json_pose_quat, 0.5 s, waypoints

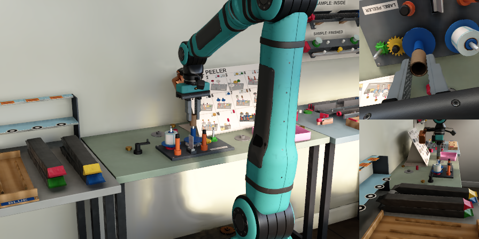R 507 110 112, 0 0 -100, -34 94 0, 22. Camera -1042 405 568, 95 -15 -28, -16 -99 -1
{"arm": {"position": [0.507, 0.110, 0.112], "rotation": [0.001, 0.172, -0.985, 0.000], "gripper": 0.022}}

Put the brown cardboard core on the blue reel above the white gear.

{"arm": {"position": [0.507, 0.110, 0.060], "gripper": 0.019}}
